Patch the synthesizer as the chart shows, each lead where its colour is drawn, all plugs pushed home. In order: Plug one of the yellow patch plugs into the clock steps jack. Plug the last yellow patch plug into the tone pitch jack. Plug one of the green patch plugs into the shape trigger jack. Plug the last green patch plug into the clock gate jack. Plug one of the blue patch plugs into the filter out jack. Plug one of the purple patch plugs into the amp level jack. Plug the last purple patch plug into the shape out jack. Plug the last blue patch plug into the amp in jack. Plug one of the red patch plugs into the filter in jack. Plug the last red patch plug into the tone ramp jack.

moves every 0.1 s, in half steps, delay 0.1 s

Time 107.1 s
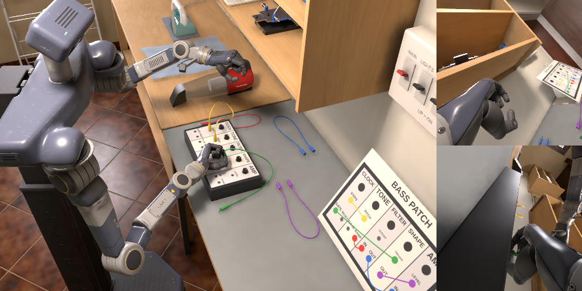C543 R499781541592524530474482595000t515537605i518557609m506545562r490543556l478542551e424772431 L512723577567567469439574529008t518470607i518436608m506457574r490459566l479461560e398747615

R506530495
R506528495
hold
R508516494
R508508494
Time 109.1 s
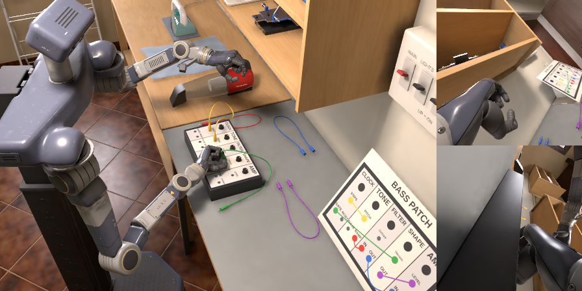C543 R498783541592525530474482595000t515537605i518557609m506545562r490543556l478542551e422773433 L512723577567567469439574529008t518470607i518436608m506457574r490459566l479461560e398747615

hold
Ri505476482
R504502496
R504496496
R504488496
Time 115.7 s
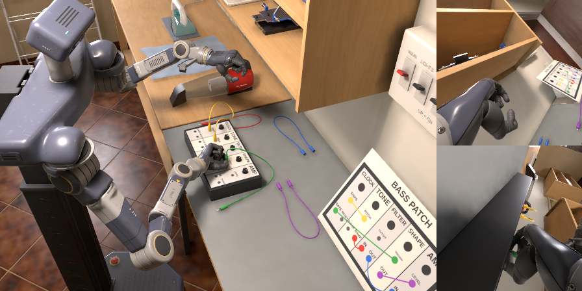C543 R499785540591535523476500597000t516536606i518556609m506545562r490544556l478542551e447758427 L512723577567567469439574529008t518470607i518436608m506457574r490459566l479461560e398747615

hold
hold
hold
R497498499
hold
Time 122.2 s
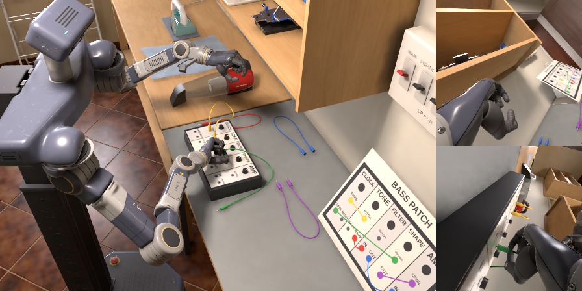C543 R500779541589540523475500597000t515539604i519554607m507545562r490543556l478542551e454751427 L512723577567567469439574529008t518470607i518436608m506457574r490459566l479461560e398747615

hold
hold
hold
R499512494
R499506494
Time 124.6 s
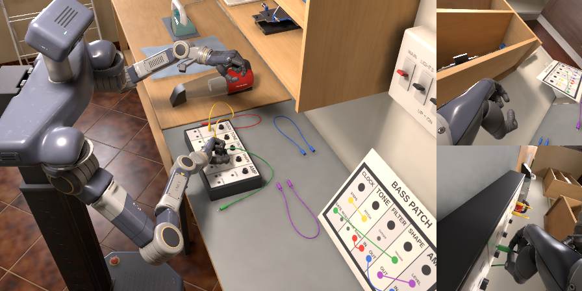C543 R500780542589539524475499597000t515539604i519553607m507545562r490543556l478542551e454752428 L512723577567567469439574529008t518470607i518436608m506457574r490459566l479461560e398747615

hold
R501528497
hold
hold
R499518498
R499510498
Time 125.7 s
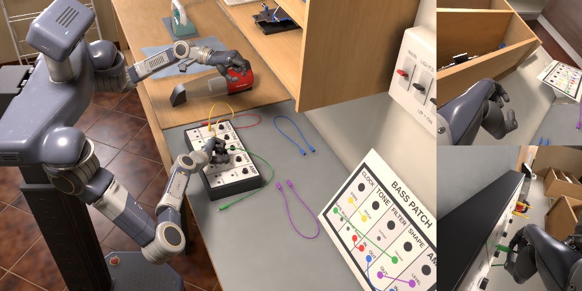C543 R501779542589540523475500597000t515539604i519553607m507545562r490543556l478542551e455751428 L512723577567567469439574529008t518470607i518436608m506457574r490459566l479461560e398747615

R501508493
R503510492
R502516490
R502518490
R502522490
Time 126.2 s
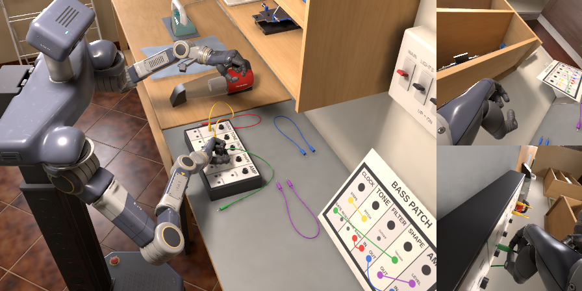C543 R501779541589540524475500597000t516540603i519553607m507545562r490543556l478542551e455751427 L512723577567567469439574529008t518470607i518436608m506457574r490459566l479461560e398747615

R503524492
hold
R499512494
R498506496
hold
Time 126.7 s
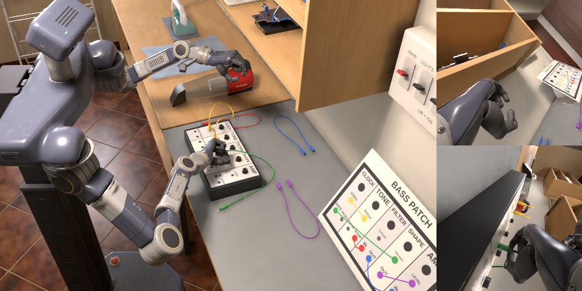C543 R501780541589540523475500597000t516540603i519553607m507545562r490543556l478542551e454752427 L512723577567567469439574529008t518470607i518436608m506457574r490459566l479461560e398747615

R498506496
Rt504518488i504481486
Rt504518488
hold
Rt505519487i505480484
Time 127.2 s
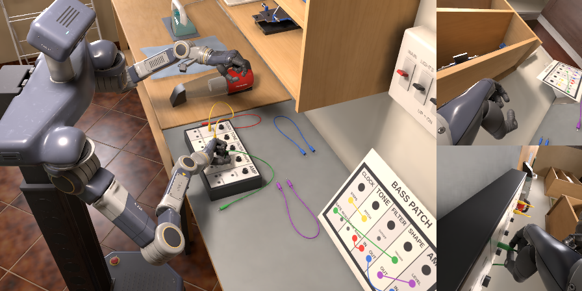C543 R502780541589540523475500597000t517542604i520550607m507545562r490543556l478542551e454751427 L512723577567567469439574529008t518470607i518436608m506457574r490459566l479461560e398747615

hold
R494506496
R495500498t505520486
R493494499
R493492499
Ri505480483
hold
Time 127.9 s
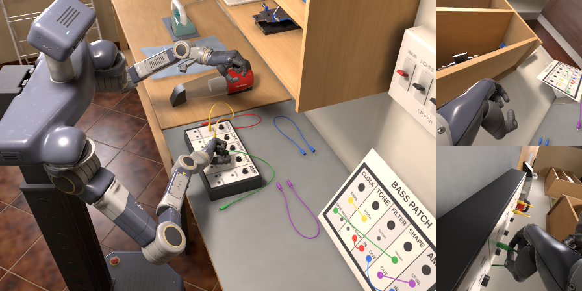C543 R502780541589540522475501597000t516542605i519550607m507545562r490543556l478542551e455750427 L513723577567567469439574529008t518470607i518436608m506457574r490459566l479461560e398747615

hold
R496498497
hold
hold
hold
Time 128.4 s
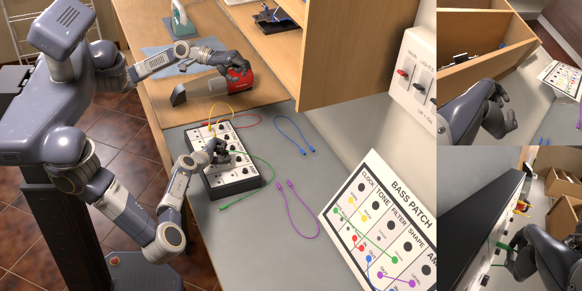C543 R502779541589540522475501597000t516542605i520549607m507545562r490543556l478542551e455750427 L512723577567567469439574529008t518470607i518436608m506457574r490459566l479461560e398747615

hold
Rt504516489i504485487m500500502r500500501l500500501
Rt503503497i501499496m500497504r500499504l501497503
Rt501491501i498511500m500499509r500498508l501498505
Rt501488503i498514501m499499510r500498506l501498507
Rm499501510
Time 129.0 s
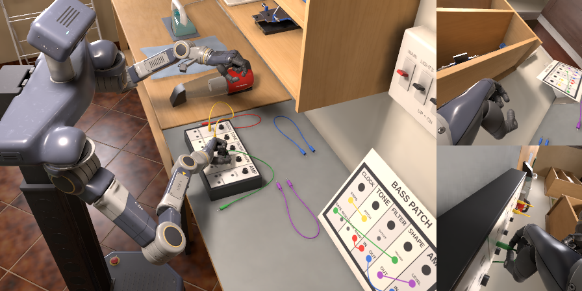C543 R502779541589540522475501597000t517539604i519555607m507543568r490541561l479539555e455750427 L512723577567567469439574529008t518470607i518436608m506457574r490459566l479461560e398747615

Rt500494501m500500504r500500502
Rm500501504r500500502l500500502
hold
Rr500500502
Rm500500501
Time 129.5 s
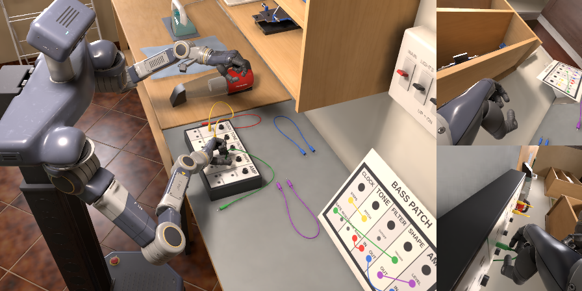C543 R501779541589540523475501597008t517530606i518564608m506544576r490540565l479539560e455750427 L512723577567567469439574529008t518470607i518436608m506457574r490459566l479461560e398747615

hold
hold
R496476500m500500499
R490450498
R487426497501502502500
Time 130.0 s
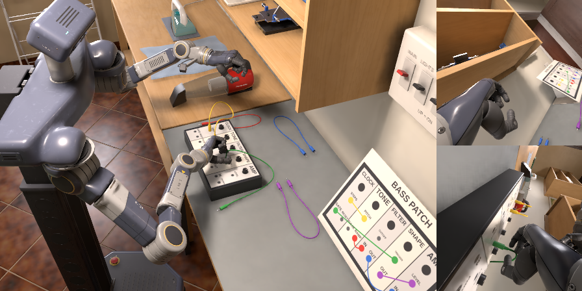C543 R501776541589540523475500597008t517530606i518564608m506544575r490540566l479539560e456749427 L512723577567567469439574529008t518470607i518436608m506457574r490459566l479461560e398747615

R487416493500504504500
R490422480496516518500
R497436468494530532500
R501452457496536540500
R503464452498536541500e521460505
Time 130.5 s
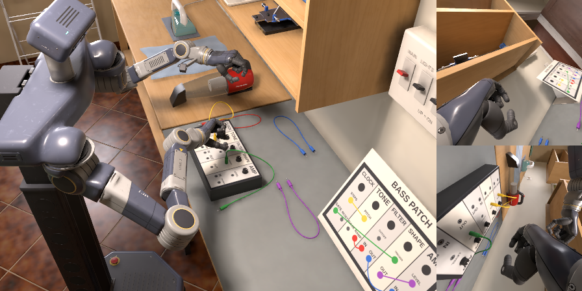C543 R499757535583555508490500600008t517530606i518564608m506544575r490540566l479539560e466735428 L512723577567567469439574529008t518470607i518436608m506457574r490459566l479461560e398747615

R505470448502536539500e513468498
R508474445505536540500 L496498493
R510476444507536541500 L496506473
R510478444509536540500 L495514451
R512480443511536539500 L493520428
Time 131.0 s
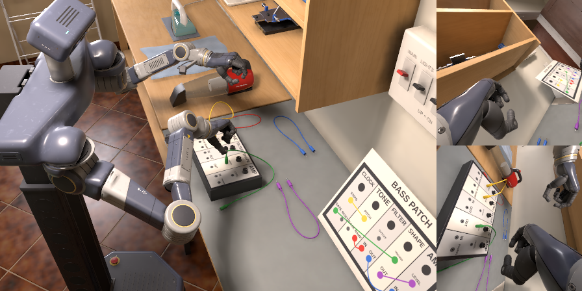C543 R501751520554583487524499597008t517530606i518564608m506544575r490540566l479539560e469728427 L512724574567567469439574529008t518470607i518436608m506457574r490459566l479461560e398747615

R512480440513538538500 L490526409
R512480438516538537500 L490532395501502502500
R510482439520536535500 L489534389503506505500
R510484439521536534500e480510465 L491536388509514518500e567512487
R512484438522536531500 L492536390513522530500e594476513
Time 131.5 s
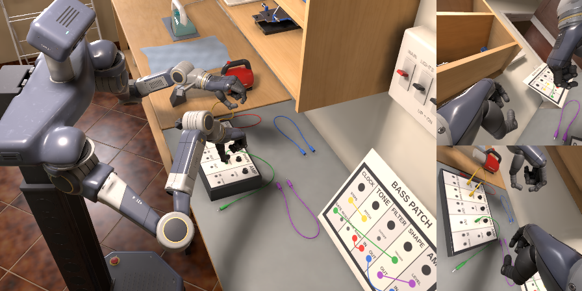C543 R503747504517598489556500583008t517530606i518564608m506544575r490540566l479539560e465730420 L510733547564570467438571532008t518470607i518436608m506457574r490459566l479461560e403756607

R512484438526536529500 L494540394513528536500
R510484439528536529500 L493546396512530537500
R508484436531536527500 L488550396510530538500
R507486434532536524500 L485554398509528540500
R505488435533536521500 L486560404509528540500e594464469
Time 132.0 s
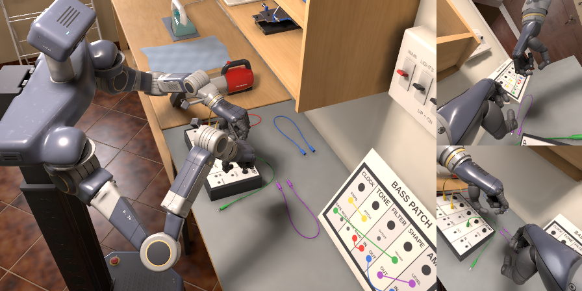C543 R505743488490598515581499559008t517530606i518564608m506544575r490540566l479539560e457736411 L507746518526590464429543556008t518470607i518436608m506457574r490459566l479461560e431747608

R506488436535536521500 L487568411507528541500e582472459
R506488436536534518500 L491582424504528543500e566488449
R504488437537534515500 L494594438504526543500
R503488438538536512500 L496600462503524541500
R502488436538536510500e440544496 L499600480501522538500
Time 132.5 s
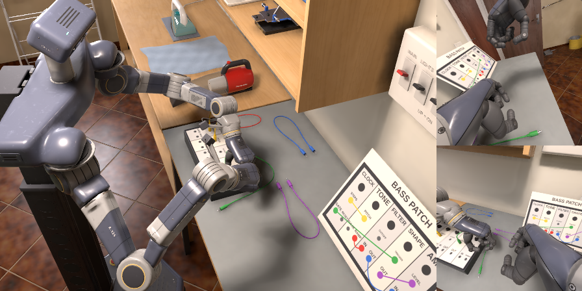C543 R507739472485584552596500529008t517530606i518564608m506544575r490540566l479539560e443747405 L503769497479593469436511576008t518470607i518436608m506457574r490459566l479461560e452742596

R502490436538536505500e437544505 L501590493500516527500
R502490436538534504500e441544512 L499576498499508516500
R502486436528524502500 L499558503501504506500
R503486438516514501500 L499542503
R504488449 L500522500
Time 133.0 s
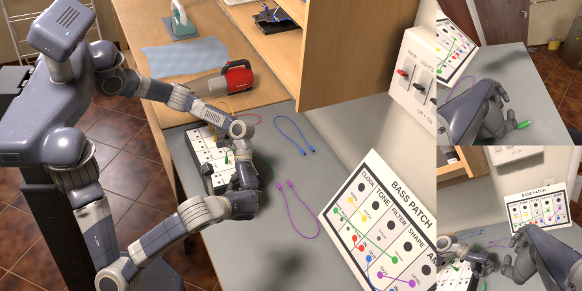C543 R509735455500563578600500500008t517530606i518564608m506544575r490540566l479539560e427758406 L503789496459587472443500582008t518470607i518436608m506457574r490459566l479461560e454747586

R504490462 L499508503500498500500
R501492479 L499500503
hold
hold
hold
hold
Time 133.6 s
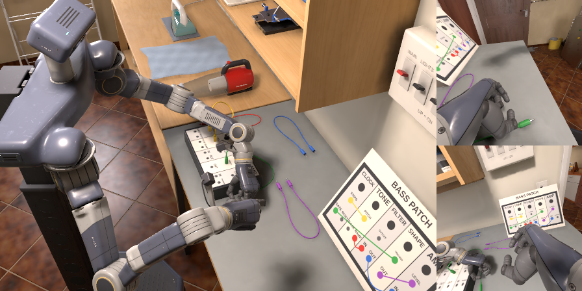C543 R510733448501562578600500499008t517530606i518564608m506544575r490540566l479539560e427757404 L503792496459587472443500582008t518470607i518436608m506457574r490459566l479461560e454749586

hold
R498500505 L500496504
hold
hold
hold
L489500492t500504500i500496500
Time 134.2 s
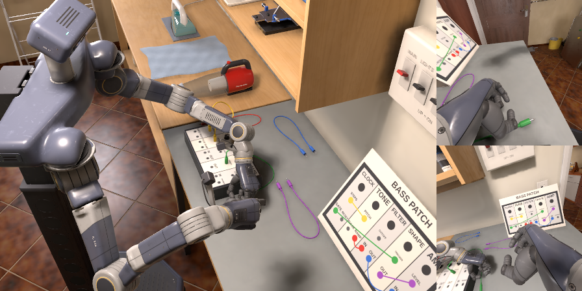C543 R510734449501562578600500499008t517530606i518564608m506544575r490540566l479539560e427757405 L504791496459587472443500582008t518470607i518436608m506457574r490459566l479461560e454749586

L481502485t499511501i499488499
L481510489t497516506i497480508
L486516498498498501500t498518513i498476517
L492512502t499520516
Lt502514512
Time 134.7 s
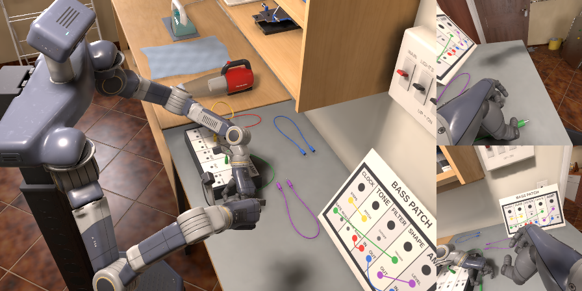C543 R510734449501562578600500499008t517530606i518564608m506544575r490540566l479539560e427757405 L500794494459587471442500582038t515488616i515412622m506456574r490459566l479461560e452751585

Lt501508505i500498502
Lt500502501
Lt499501500
Lt499501500
hold
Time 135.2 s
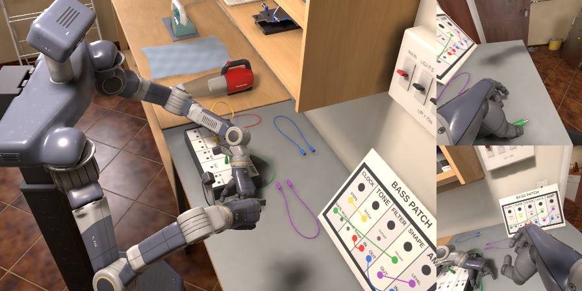C543 R510734449501562578600500499008t517530606i518564608m506544575r490540566l479539560e427757405 L500794494459587471442500581052t516499624i515407626m506456574r490459566l479461560e452751585

Lt499500500
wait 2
L498516501e501500497
L498532501e499504494
L496524502
L498508501
L502502495t500499500
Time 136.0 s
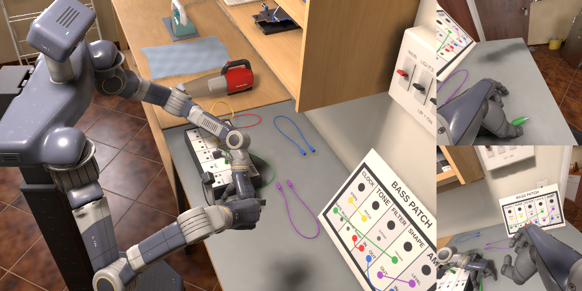C543 R510734449501562578600500499008t517530606i518564608m506544575r490540566l479539560e427757405 L500798494459587471442500581053t515500624i515407626m506456574r490459566l479461560e451752585

L505500488t500494500i500505500m500500499r500500499l500499499
L513500480t500489501i500509501m500500497r500500497l501500497
L517502476
L516502474t499496500i500502500m500500497r500500497l501500497
L515502477t499501500i500495500m500500497r500500497l500500497
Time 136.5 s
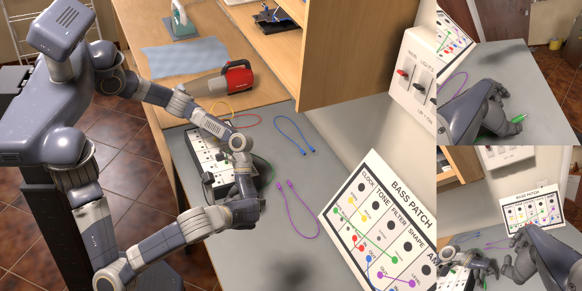C543 R510734449501562578600500499008t517530606i518564608m506544575r490540566l479539560e427757405 L503798490459587471442500581040t516492625i516418627m506456572r490460564l479461558e454750581

L510494484t499504499i499493499m500500497r500500497
L502486495i499494500r500499498l500499499
L497474504t499506499i499493499m500500505r500500505l500499504
L495468507t500505500l500499504
L495476507i500497499
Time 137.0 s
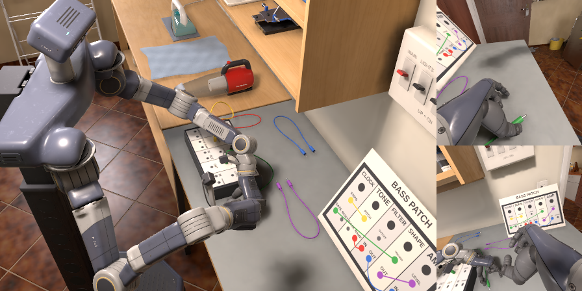C543 R510734449501562578600500499008t517530606i518564608m506544575r490540566l479539560e427757405 L505796487459587471442500582047t515495624i515411626m506457569r490459562l479460556e457749579

Ll500500501
Ll500501501
hold
L496498502t500497499i500504497
L488490508501496497500t500493495i500513484
L480482514503490496500t500489489i501513483e488498530
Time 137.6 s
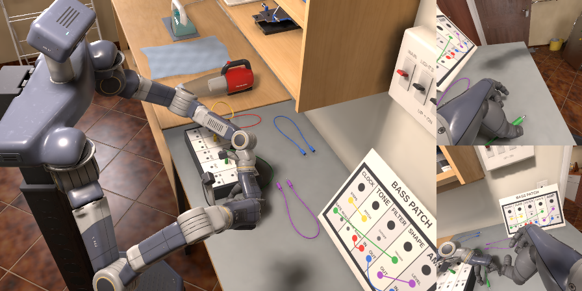C543 R510734449501562578600500499008t517530606i518564608m506544575r490540566l479539560e427757405 L505793488459587471442500581051t515499624i515409625m506456574r490460566l478461560e457748580

L476486519504484494500t500488483i501510486e481500538
L475496521505478493500t501490486i502510495
L472502521507474492500t501490492i501510499
L472504521507476492500t501490497i501512500
L473506518504484496500t501488499i500505500
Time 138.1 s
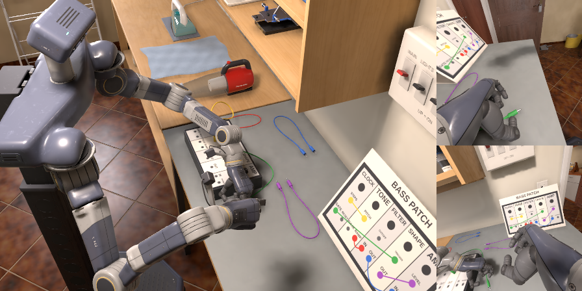C543 R510734449501562578600500499008t517530606i518564608m506544575r490540566l479539560e427757404 L500791492470590469429500570025t516482607i517429608m506456574r490460566l478461560e450750590

L479510515504492498500i501504500
L487508509i500502500
L496502504500500500500t500505500i501505499r500500499
Lt500498498i502511496m500500498r500500497l501500498
Lt500499500i500500501m500500501r499500500l501500500
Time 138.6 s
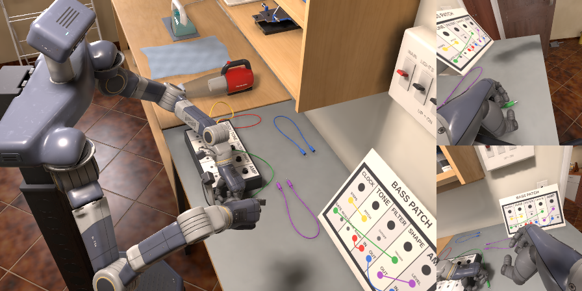C543 R510734449501562578600500499008t517530606i518564608m506544575r490540566l479539560e427757405 L496793495474592469424500565010t517471606i518436608m506456574r490460566l478461560e445752593

Li499497501m500500501r500500501
Lt500499501l500500501
hold
hold
L515506490497504504500
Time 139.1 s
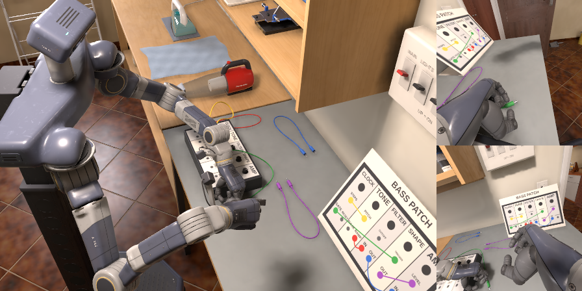C543 R510734449501562578600500499008t517530606i518564608m506544575r490540566l479539560e427757404 L496793495474592469424500565008t517470606i518437608m506456575r490460566l479461560e445752593

L529514481493510508500
L526528485489512510500
L514540493488512508500
L504540498e501510484
L496530502498502501500
